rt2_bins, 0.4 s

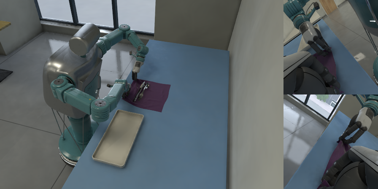R 381 62 16, -13 6 -99, 12 99 4, 11, tips 16 27 125, 21 51 126, 4 55 125. L 387 233 37, -13 -6 -99, -13 99 -5, 0, tips 13 -38 124, 21 -47 124, 2 -47 124. Base. Camera 859 -1042 1060, -23 72 -66, 95 31 0

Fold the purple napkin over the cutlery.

0 129 132 128 128 128 128 255 128 131 128 128 127 128 128 123 128 128 128 128 128 128 128 255 128 128 128 128 128 128 128 128 128 128 128 128
